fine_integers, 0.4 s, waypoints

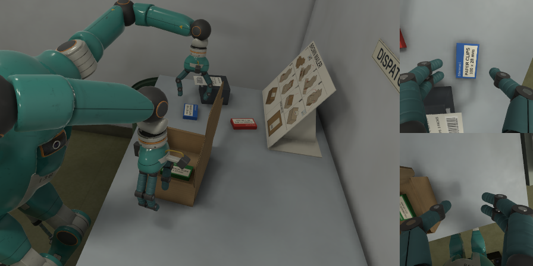R 480 -113 938, 13 -2 -99, -17 -99 0, 50, tips 0 -34 145, 12 33 146, -12 33 146. L 426 466 887, 3 -15 -99, -98 -21 0, 77, tips 0 48 145, 12 -47 147, -12 -46 146. Base. Camera 635 -673 1537, -12 81 -58, 97 22 12
47992,-11295,93834,31164,-2642,2110,5016,0,-3434,14505,1152,3327,14620,-1152,3256,14628,42637,46555,88668,23635,-19134,1804,7714,0,4771,14544,1152,-4673,14666,-1151,-4633,14632,0,0,0

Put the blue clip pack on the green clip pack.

47995,-11291,93810,31162,-2639,2096,4996,0,-3440,14518,1151,3344,14616,-1152,3267,14621,42728,46470,86288,23693,-19118,1776,6835,0,4221,14544,1151,-4223,14666,-1152,-4133,14632,-7,-2,0
